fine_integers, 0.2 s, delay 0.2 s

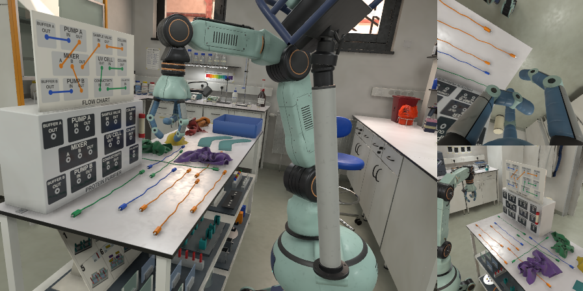R 333 260 284, 0 0 -100, 0 100 0, 38, tips 0 28 102, 23 13 147, -23 13 146. Base. Camera 10 928 455, 27 -93 -25, -95 -29 8
33260,26017,28443,-5,-31385,11,3824,0,2846,10213,2307,1340,14670,-2276,1302,14642,0,0,0

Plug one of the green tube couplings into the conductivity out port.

37039,20633,28023,78,-31376,-1045,3811,0,2831,10144,2318,1341,14692,-2315,1325,14681,-5,-1,0
